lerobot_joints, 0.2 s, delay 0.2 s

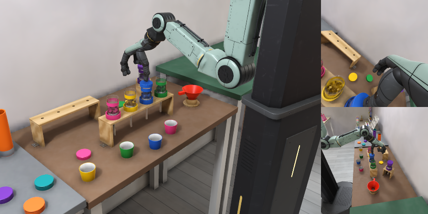R joints -10 -4 116 6 -75 -10, 522 119 211, 0 0 -100, 94 34 0, 85, tips 19 4 148, 31 108 150, 8 108 150, -13 48 79. Torso joints 825. Camera -603 738 733, 74 -49 -47, -54 -84 2
{"j1.pos": -9.9, "j2.pos": -4.3, "j3.pos": 115.9, "j4.pos": 6.4, "j5.pos": -75.1, "j6.pos": -9.8, "grip.pos": 74, "thumb_x.pos": 19.3, "thumb_y.pos": 4.0, "thumb_z.pos": 148.4, "index_x.pos": 30.7, "index_y.pos": 107.6, "index_z.pos": 150.0, "middle_x.pos": 7.9, "middle_y.pos": 108.1, "middle_z.pos": 149.7, "ring_x.pos": -13.2, "ring_y.pos": 48.4, "ring_z.pos": 79.2, "t1.pos": 825.1}

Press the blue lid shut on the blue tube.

{"j1.pos": -9.8, "j2.pos": -4.8, "j3.pos": 112.7, "j4.pos": 6.6, "j5.pos": -71.4, "j6.pos": -10.3, "grip.pos": 74, "thumb_x.pos": 19.0, "thumb_y.pos": 4.4, "thumb_z.pos": 148.5, "index_x.pos": 30.6, "index_y.pos": 107.9, "index_z.pos": 150.0, "middle_x.pos": 7.8, "middle_y.pos": 107.7, "middle_z.pos": 150.2, "ring_x.pos": -13.3, "ring_y.pos": 49.1, "ring_z.pos": 79.1, "t1.pos": 824.7}
